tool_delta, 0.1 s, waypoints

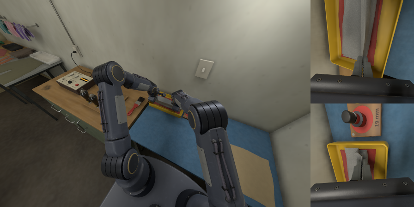R 180 646 515, 19 92 35, -42 40 -81, 2. L 8 645 605, 18 92 35, -42 40 -82, 2. Base. Camera 1539, 0 76 65, 100 0 0

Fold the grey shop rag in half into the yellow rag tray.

R499517512497499500498 L500517512498500501498 B500500500
